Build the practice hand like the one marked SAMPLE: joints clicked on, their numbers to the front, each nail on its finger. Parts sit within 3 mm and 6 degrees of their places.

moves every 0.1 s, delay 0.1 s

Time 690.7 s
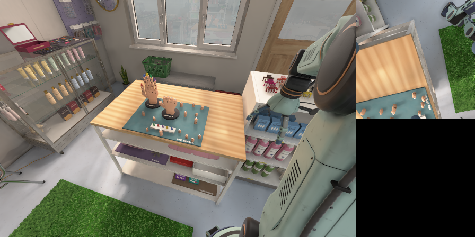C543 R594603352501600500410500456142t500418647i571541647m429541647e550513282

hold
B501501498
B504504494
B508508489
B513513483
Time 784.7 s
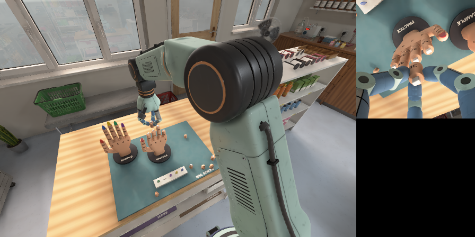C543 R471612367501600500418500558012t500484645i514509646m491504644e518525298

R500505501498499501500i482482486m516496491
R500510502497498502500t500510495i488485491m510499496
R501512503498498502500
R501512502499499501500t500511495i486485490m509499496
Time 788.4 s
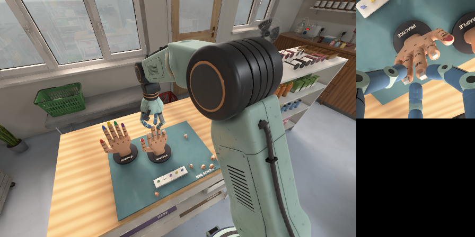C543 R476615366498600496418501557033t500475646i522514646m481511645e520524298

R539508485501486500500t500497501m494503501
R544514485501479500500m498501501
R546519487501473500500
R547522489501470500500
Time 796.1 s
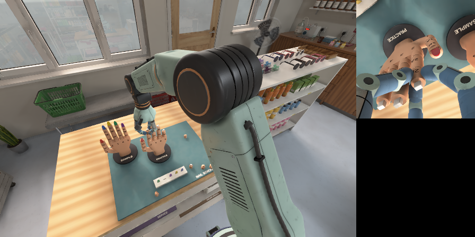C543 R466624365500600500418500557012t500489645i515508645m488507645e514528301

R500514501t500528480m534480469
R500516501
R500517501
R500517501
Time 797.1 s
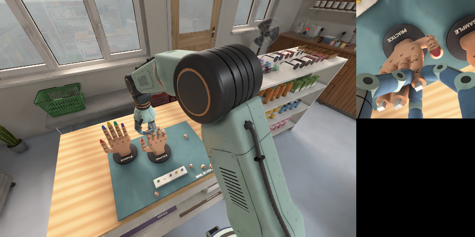C543 R466624364500600499418501557011t500489645i515507645m489506644e514528301

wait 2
Rt500522486i471484479m527485479
Rt500508496i489494495m510494495
R500490501t500499500i501500500m499500500
R501479500500502500500t500497500i502502500m498501500
R504465499501507500500t500496499i503502499m496502499
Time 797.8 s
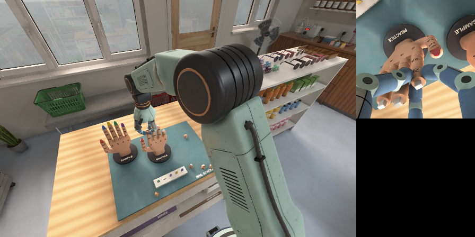C543 R466622364500600499418501558015t500487646i517508646m487506645e515526299

R508462497500513499500t500487501i508506500m490507501
R515470495500519499500t500487501i507505501m490506501
R521483493500525500500m493505501
R525498491500533500500t500496501m496502501
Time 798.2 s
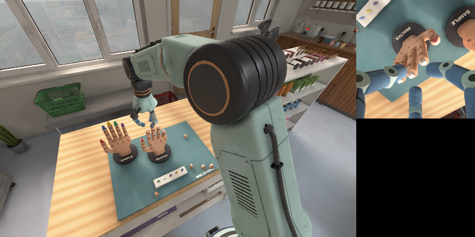C543 R471608363501600500434501575035t500475646i523513646m479512646e521521294

R528510490500539500500m498501501
R527518490500542500500
R526521491499543499500
R525524492499544499500
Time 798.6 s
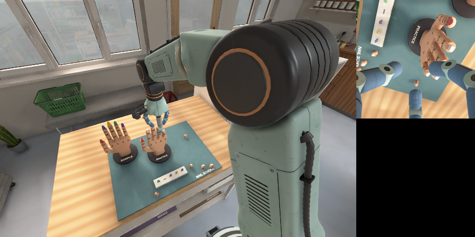C543 R482612358500600500486500599039t500472647i524513646m476514647e526518290

R524525493500544500500
R523526492500544500500
R522526492500543499500
R521526492500543499500
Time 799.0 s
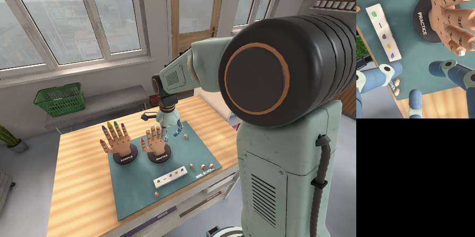C543 R493623355500600499550500587039t500472647i524513646m476514647e528517289

R521527492500544500500
R521527493500544500500
R521528493500544499500
R520528493500543499500
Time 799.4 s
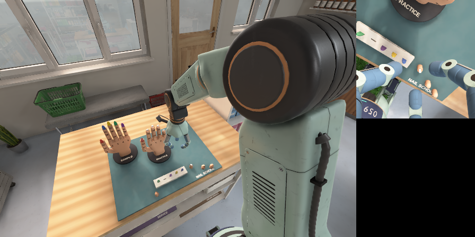C543 R502635352500600499592500538039t500472647i524514646m476514647e529518291

R521529493500543500500
R522532492501540500500
R524535492500536499500
R522534493500523499500
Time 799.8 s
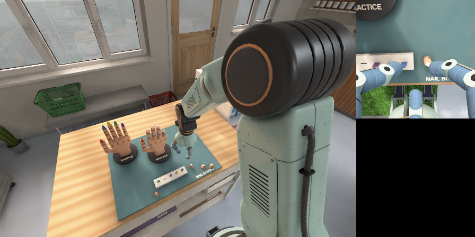C543 R511649348500600500598500478039t500472647i524514646m476514647e530520297

R518531494500511500500
R512523496501504500500
R506514498
R502507499500500500500
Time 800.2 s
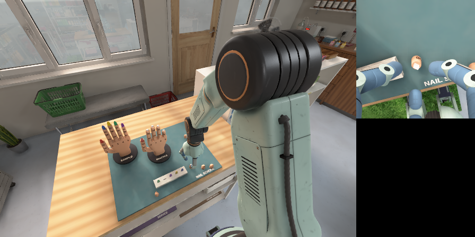C543 R518660346500600500592500462039t500472647i524514646m476514647e529524303

hold
hold
hold
hold
R499507499t500506500i496498500m505498500
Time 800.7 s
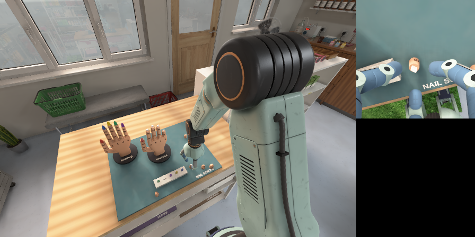C543 R518662346500600500592500462039t500472647i524514646m476514647e529524303

R498515499500499500500
R499519499t500506500i496498500m505497500
R500518500t500506500i496498500m505497500
R500514499t500505500i496498500m505497500
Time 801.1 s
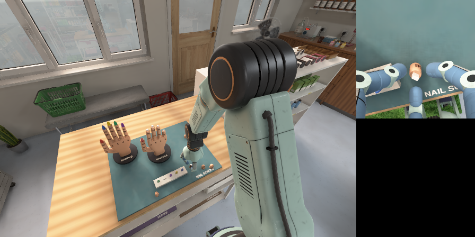C543 R518669346500600500593500463027t500480647i520511646m482511647e528528308

R500508500t500506500i496498500m505497500
R500503500t500506500i496498500m505497500
R500501500t500506500i496498500m505497500
Ri496498500m505497500
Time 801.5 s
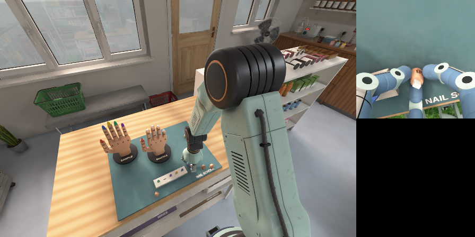C543 R518671346500600500593500463015t500487647i515509647m487508647e527529310

Rt500502499i499500500m502499499
Rt500508496i492495496m509494495
Rt500514492i484491490m517490489
R500499500t500518490i478487486m522487485
R499489501m522487485
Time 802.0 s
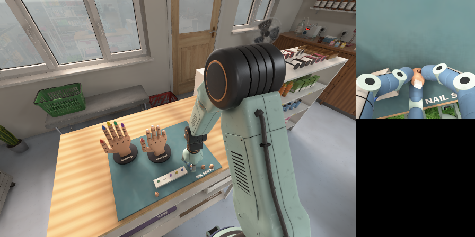C543 R518671345500600500593500463012t500489646i514508646m488507647e527529310

R498479502500497500500t500514493i483490490m519489488
R495473504500487500500t500511494i486492492m516491490
R491471507500476500500
R489474508500466500500
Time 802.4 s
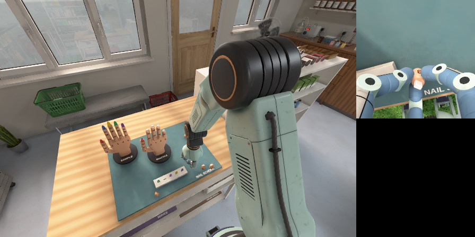C543 R516662347500600500597500475011t500489646i514508646m488507647e529524303

R490479508500460500500t500512494i484491491m517490490
R491482508500456500500t500514493i482490490m519489488
R491484508500456500500t500515491i480489487m521488486
R490485507500456500500t500516491m522488485
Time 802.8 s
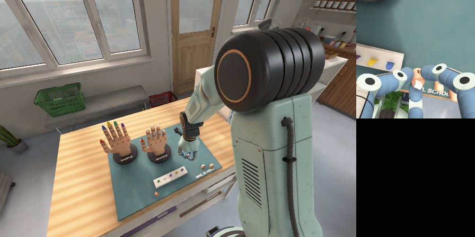C543 R512652350500600500594500535011t500489646i514508646m488507647e529522299

R490485507500457500500i479488487
R490485508500457500500
R490486508500456500500
R489486509500456500500
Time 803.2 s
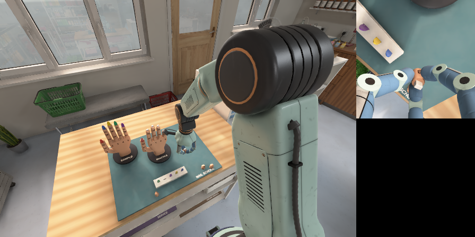C543 R507646354500600500553500585011t500489646i514508646m488507647e528521297

R489486509500456500500
R489486508500456500500
R490486508500457500500
R489486509500456500500
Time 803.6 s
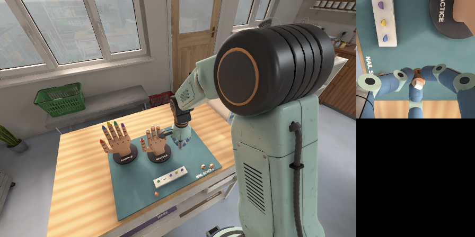C543 R503640357501600500490500599011t500489646i514508646m488507647e528520296

R489487509500456500500
R489487509500456500500
R488487509500456500500
R488487509500457500500
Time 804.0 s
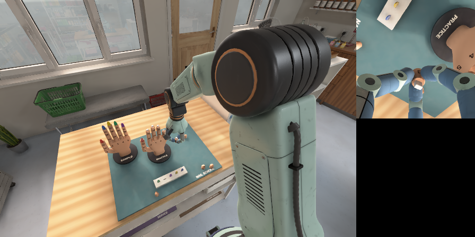C543 R498634361501600501431500572011t500489646i514508646m488507647e527521296

R488487509500456500500
R488487509500456500500
R488487509500456500500
R487486511500458500500
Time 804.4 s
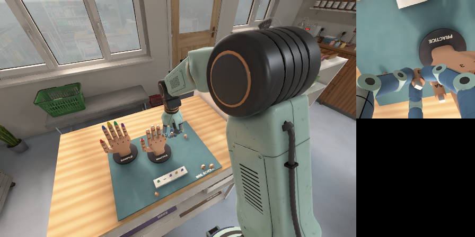C543 R493628365501600500401501515011t500489646i514508646m488507647e525522297

R484485513500461499500
R482484514500471499500
R482485514500482500500
R487492510500492501500
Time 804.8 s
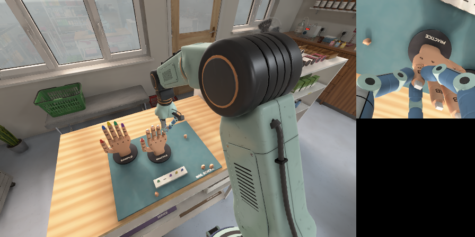C543 R486621371502600500406502465011t500489646i514508646m488507647e522524301

R493499506
R497502503
hold
hold
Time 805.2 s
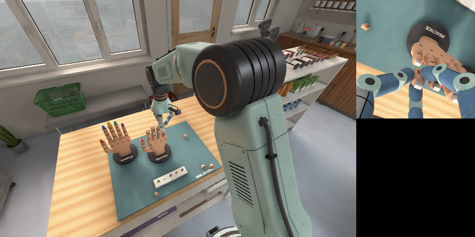C543 R483620373501600500408501461011t500489646i514508646m488507647e521526302

hold
R500505500501499500500t500515492m523489485
R501510499501498500500
R501512499501498500500t500513494i482490489m520491488
